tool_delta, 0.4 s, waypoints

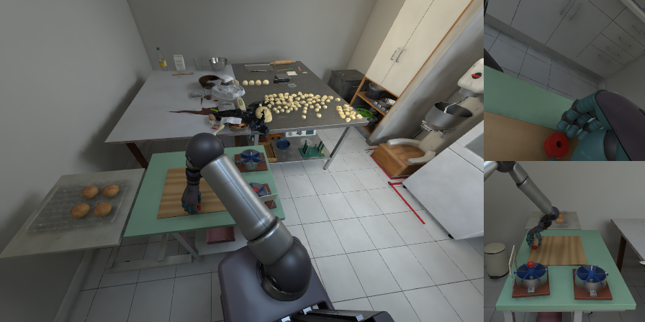R -227 772 383, 0 100 0, -19 0 -98, 34, tips 15 22 124, 21 71 125, 4 71 125, -13 71 122, -27 74 110. Base. Camera 810, 0 74 67, 100 0 0

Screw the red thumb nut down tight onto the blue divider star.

R500500509500500500476t501514497i499490498m500494500r500490500l500489500 B500500500
